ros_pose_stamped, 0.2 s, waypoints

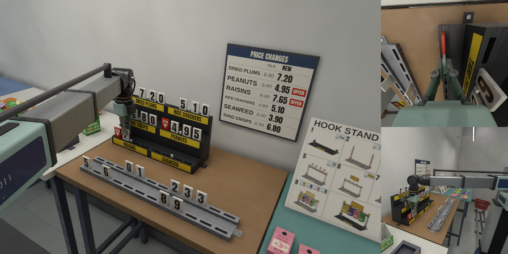R 382 -773 79, 0 0 -100, -1 -100 0, 5. Base. Camera -296 -53 612, 41 -78 -46, -87 -49 5
pose: {position: {x: 0.3819, y: -0.7726, z: 0.0785}, orientation: {x: -1.000, y: 0.003, z: 0.000, w: 0.000}}
gripper: {position: 0.0047}
base: {forward: 0.0000, left: 0.0000, turn_left: 0.000}

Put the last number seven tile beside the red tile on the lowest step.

pose: {position: {x: 0.3820, y: -0.7727, z: 0.0712}, orientation: {x: -1.000, y: 0.004, z: -0.001, w: 0.000}}
gripper: {position: 0.0187}
base: {forward: -0.0001, left: 0.0000, turn_left: 0.000}
